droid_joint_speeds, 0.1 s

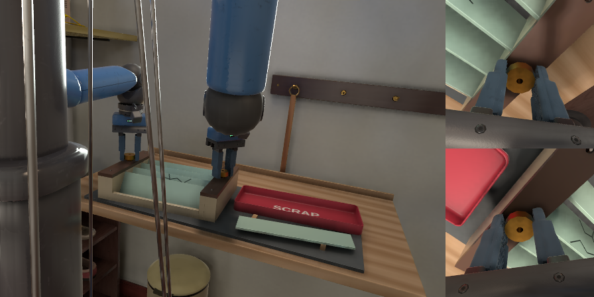R joints -10 2 94 0 -97 -37, 445 -149 97, 0 0 -100, -73 68 0, 31. L joints -12 6 90 0 -96 37, 467 131 97, 0 0 -100, -42 91 0, 31. Torso joints 817. Base. Camera -401 -285 390, 95 16 -26, 19 -98 9

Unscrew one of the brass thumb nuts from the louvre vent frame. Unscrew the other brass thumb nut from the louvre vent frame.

[0.02, 0.02, -0.02, 0.02, -0.03, -2.07, 1.00, -0.02, -0.03, 0.04, -0.03, 0.03, 2.08, 1.00, 0.000, 0.000, 0.000, 0.00]
